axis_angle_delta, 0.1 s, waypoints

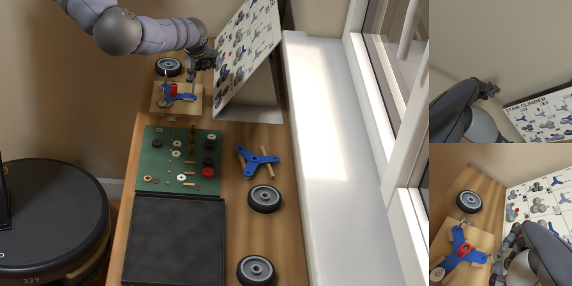R 486 -184 851, 0 0 -100, 50 87 0, 7, tips 18 31 106, 18 61 108, 6 43 68, -10 41 61, -21 40 55. L 611 -23 1314, 0 0 -100, -100 0 0, 96, tips 15 12 123, 21 -106 124, 4 -106 125, -13 -107 122, -28 -104 102. Camera 111 -1605 1815, 24 74 -63, 97 -24 8

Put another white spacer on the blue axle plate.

right position: 0.5 1.1 0.3; rotation: 0.52 -0.62 -0.59 0.7; gripper: 0.5; thumb: 0.0 0.1 -0.1; index: 0.1 -0.2 -0.1; middle: 0.0 0.0 0.0; ring: 0.1 -0.1 0.1; little: 0.0 0.0 0.1
left position: 0.0 0.0 0.0
